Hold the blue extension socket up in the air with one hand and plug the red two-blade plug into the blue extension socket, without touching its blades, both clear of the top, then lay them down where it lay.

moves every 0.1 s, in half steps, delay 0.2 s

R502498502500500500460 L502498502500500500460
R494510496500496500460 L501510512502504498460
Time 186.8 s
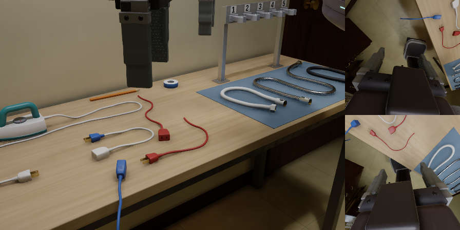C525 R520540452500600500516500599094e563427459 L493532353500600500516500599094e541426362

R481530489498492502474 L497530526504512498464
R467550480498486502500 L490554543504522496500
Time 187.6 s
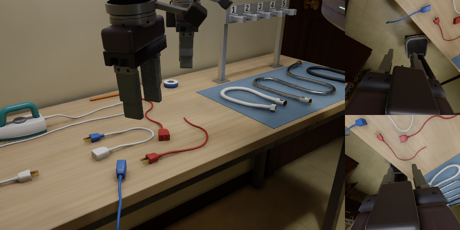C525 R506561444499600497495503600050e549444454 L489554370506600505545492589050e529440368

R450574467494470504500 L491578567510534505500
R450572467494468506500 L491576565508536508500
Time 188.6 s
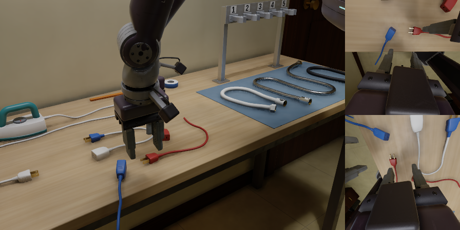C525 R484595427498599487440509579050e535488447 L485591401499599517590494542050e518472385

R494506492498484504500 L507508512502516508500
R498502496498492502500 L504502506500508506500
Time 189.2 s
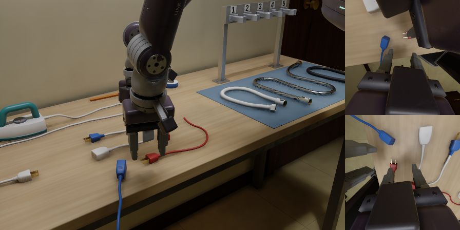C525 R481598425498599484428510568050e534497447 L486595404494598519596501527050e520476387

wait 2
R504496502 L504496502
hold
R504496502
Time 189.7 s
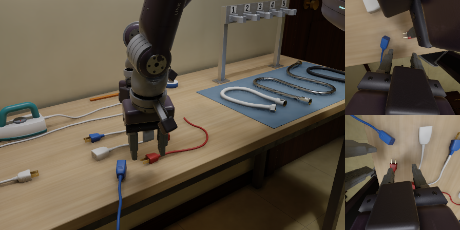C525 R481598425498599484428510569050e534496447 L486595404494598520596501527050e520476387

L504498500
hold
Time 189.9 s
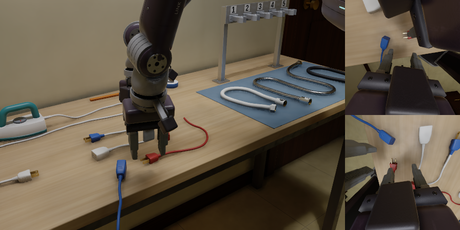C525 R481598425498599484428510569050e534496447 L486595405494598520596501527050e520476387

R506498498500502502500 L498498500500502500500
R520498491502508504500 L476498503500508500500
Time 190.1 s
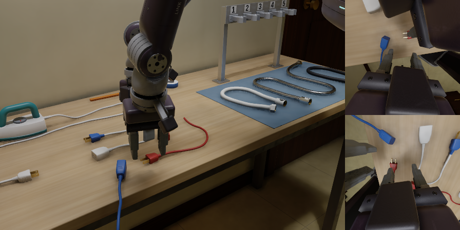C525 R481598425498599484428510569050e534496447 L486595405494598519596501527050e520476387

R533500484504516506500 L454500504498514498500
R537500482505522510500 L446502503498520498500
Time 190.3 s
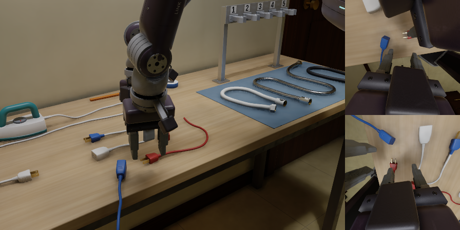C525 R481598425497599484428509569050e535495447 L486595405494598520596501527050e520476387

R533506484503524510500 L448508501496524500500
R527522487502524508500 L460524500496522502500
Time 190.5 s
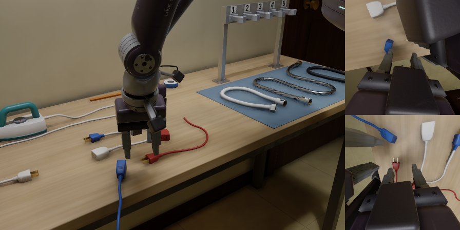C525 R485598423494599486432507573050e536491445 L481595405496598519598500522050e518479387

R522536491504520506500 L474540501498516500500
R514542497 L488546503500508500500
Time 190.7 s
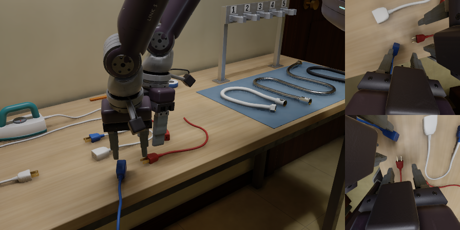C525 R488598421489599488439503579050e537487442 L475596405498598518599500513050e517484387

R504538500500504502500 L496540502
R502530502 L502528502
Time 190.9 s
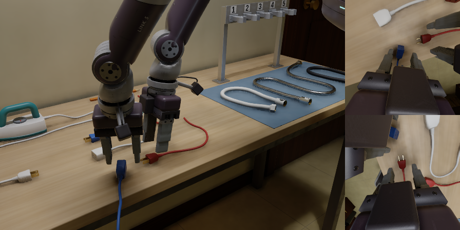C525 R490602420486599490445501584050e538490440 L472600405500598517600499506050e517491386

R502516500 L502514502
R502506500 L502506502500500502500
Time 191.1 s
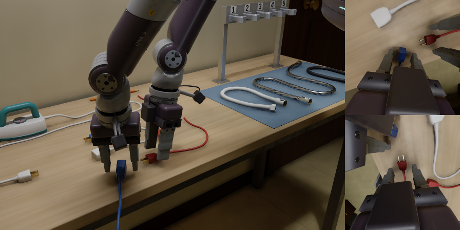C525 R491607420486599491447500585050e538494440 L471605405500598517600499505050e517497386

hold
hold
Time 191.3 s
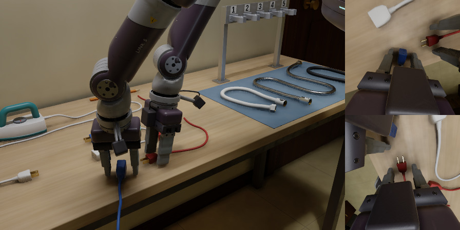C525 R490609420485598491447500585050e539496440 L471607405500598518600499505050e518499386

R502498502500500500460 L502498500500500500460
R502498502500500500460 L502498500500500500460
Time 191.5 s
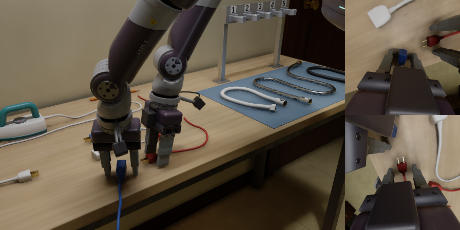C525 R490610420485598491447500585050e539497440 L471607405499598518600500505050e518500386

R502498502500500500461 L502498500500500500460
L504498502500500500480
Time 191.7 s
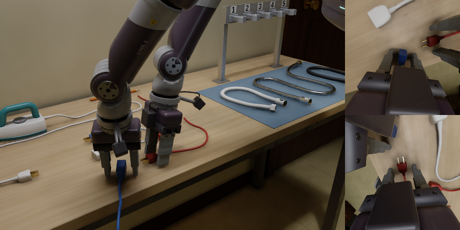C525 R490610420485598491447500585039e539497440 L471607405499598518600500505048e518500386

hold
hold
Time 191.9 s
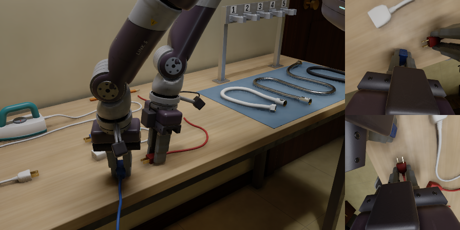C525 R490610420485598491447500585023e539497440 L471607405500598518600500505020e518500386

hold
R504494500 L502496500
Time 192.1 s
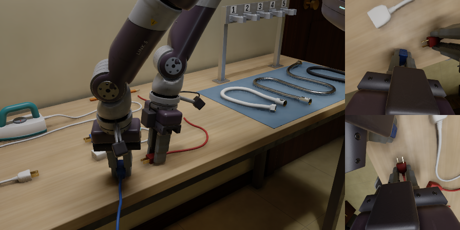C525 R490610420485598491447500585023e539497440 L471607405500598518600500505020e518500386

R502472500500498500500 L502490500
R502446502500496504500 L502484500
R498432502501488512500 L504478500
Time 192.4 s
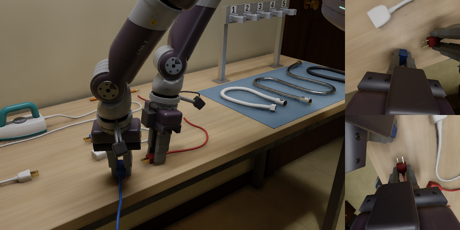C525 R491609420485598491447500585023e539496440 L471607405500598518600499505020e518500386

R500432504501480520500 L506474500
R498440504501478526500 L504470502
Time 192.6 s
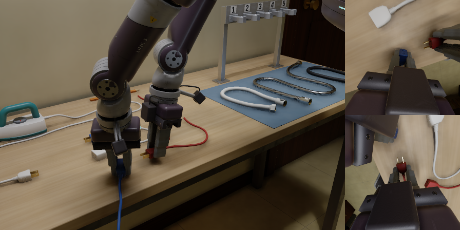C525 R490604420484598490446499584023e539490440 L471606405499598518600500505020e518498386

R496450502503478528500 L504472502498502500500
R496462500505480528500 L506476500
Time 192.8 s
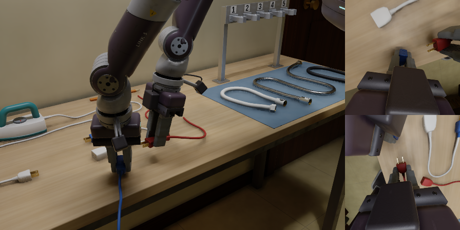C525 R490597420478597489440495580023e540482440 L471604405499598518600500505020e517495386

R496468502505482526500 L504476500
R496474504509484526500 L504476500500502498500
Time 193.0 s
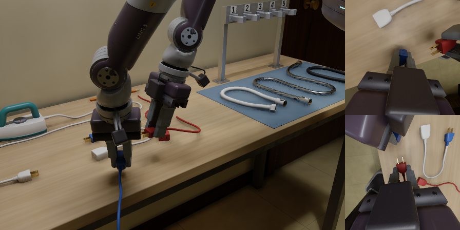C525 R490591420469594488434488575023e541477440 L471601405499598517600500505020e517492387

R494474506511482527500 L508476498498502496500
R494474504514480529500 L508474498498502496500
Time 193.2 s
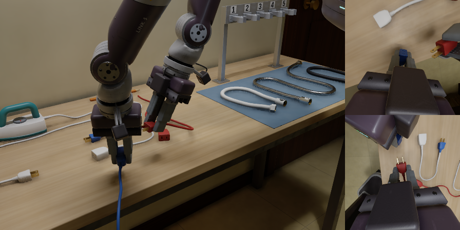C525 R489588420460591486431480570023e542473440 L471598405499599517600500504020e517489387

R496478502516480529500 L510474499498504498500
R496480502516482531500 L510472499498504498500
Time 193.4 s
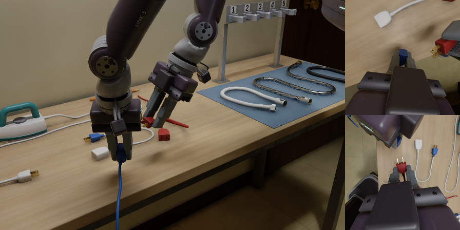C525 R488585421452587487429470564023e542471439 L472596405501599517600499503020e517487387

R496482502516484529500 L510472497498502496500
R494484502518484529500 L512474497498502496500
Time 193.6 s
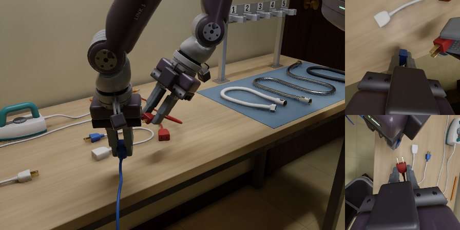C525 R487583421444582488428459556023e543470438 L473593405502599516600498502020e517484387

R496488502520484529500 L512476497498504496500
R496488500520486531500e493522480 L514476497498504496500e502494500
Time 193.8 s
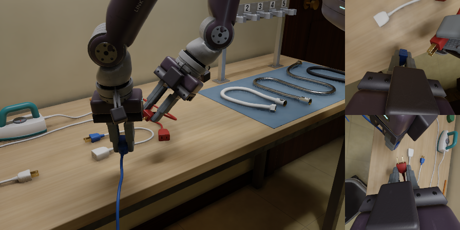C525 R487581421436576489430448549023e544471437 L474591404503599515600497501020e517481387

R496490500522486531500 L516476497498504496500
R496492500522488529500 L518476497498506496500
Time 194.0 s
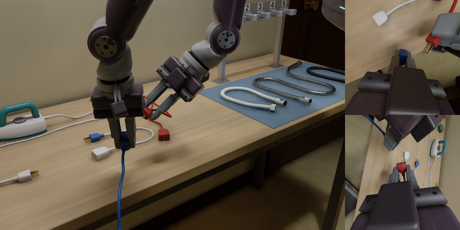C525 R486580421429569490433437540023e545472436 L475588404504599515600496500020e517479387

R498492500522488529500 L520478497496506496500
R498494498522490531500 L518478499496506494500
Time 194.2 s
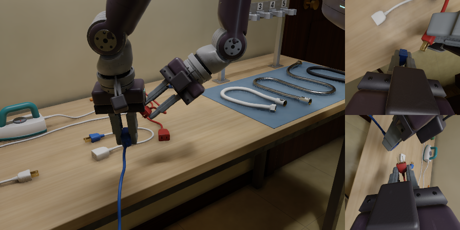C525 R485579421422562491439427531023e544475433 L476586404506599514600494499020e518477387

R498496498522490531500 L520484499496506494500
R500496498522492531500 L520486499496506494500
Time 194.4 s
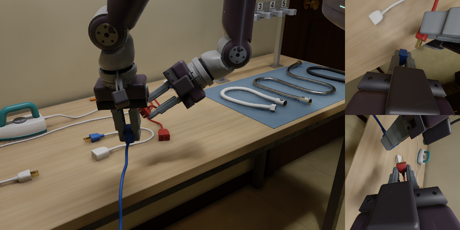C525 R485578421416554492446419523023e545478432 L478584403507599512600493496020e519474387

R500496498522494531500 L518490501496506494500
R500496498520496531500 L514492503496506494500
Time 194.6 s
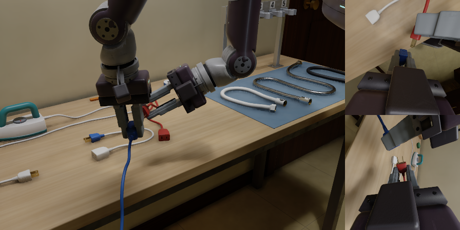C525 R484578421411545493455412514023e545483430 L480582403510599511599491494020e519473388

R500498498516496529500 L510494505498506496500
R502498498513498525500 L508496506498504496500
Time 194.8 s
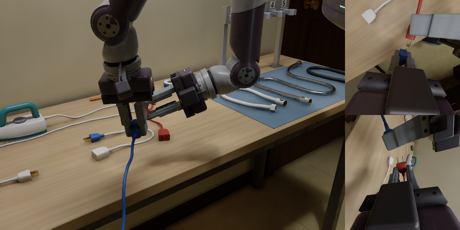C525 R484578421406535493465407505023e547489429 L482581403512599509599489492020e519472388

R502498500509498518500 L506496504
R502498500505498510500 L504496504498502498500
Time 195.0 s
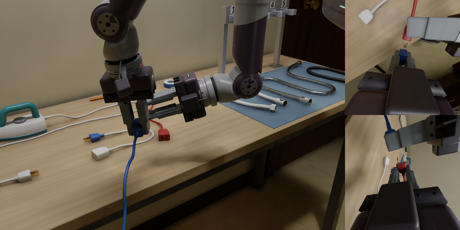C525 R484578420403525494475403499023e548494428 L483581403514599508599487490020e519472389

hold
R504498500500500502500
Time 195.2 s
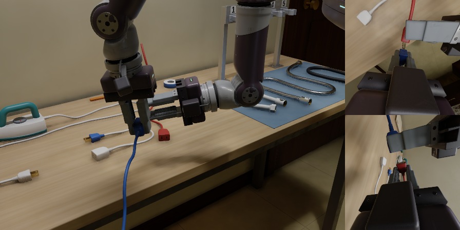C525 R484578420402518494482402495023e548498428 L483580404515599507598486489020e519472389

L502500500
hold
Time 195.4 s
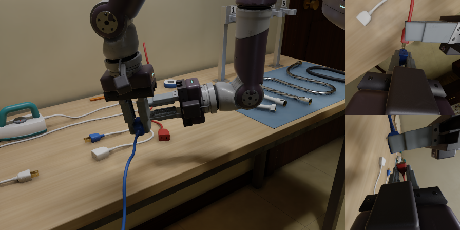C525 R484578420402516494484401494023e549499428 L483580404516599506598485489020e519472390

hold
hold
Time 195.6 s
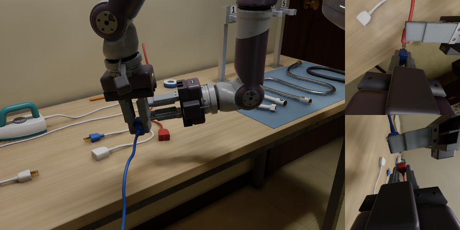C525 R484577420401516494484401494023e549499428 L483580404516599506598485489020e519472390

hold
R502500494
R503502486
R503502486500502502500
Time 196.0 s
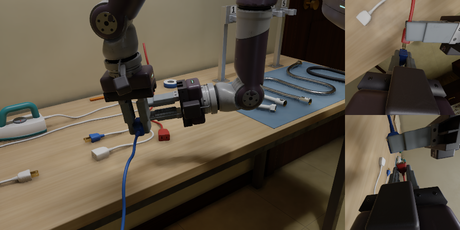C525 R484578420401516494484401494023e549499428 L483581404516599506598485489020e519472390

R503500490
R502498494502500500500
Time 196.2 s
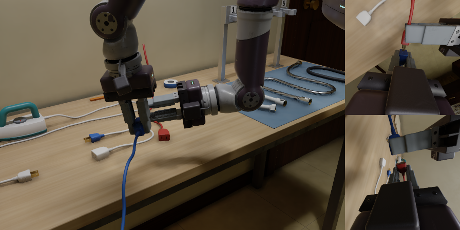C525 R484578418401516494484401494023e549500427 L483581404516599506598485489020e519472390

R502498496
R502498496
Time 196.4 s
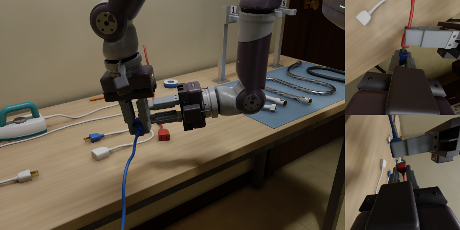C525 R484578417401515495485401495023e550501426 L483581404516599506598485489020e519472390

R502498494
hold
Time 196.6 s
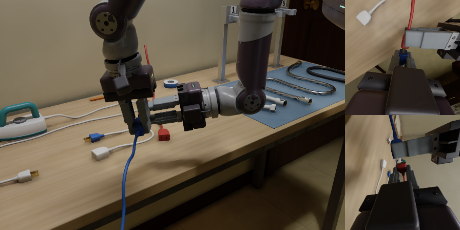C525 R484578417401516495485401494023e550501426 L483580404516599506598485489020e519472390

hold
R500498498
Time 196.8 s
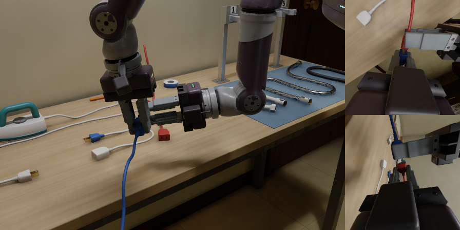C525 R484578416401516495485401494023e550501425 L483580404516599506598485489020e519472390

hold
hold
R500498492 L504496504
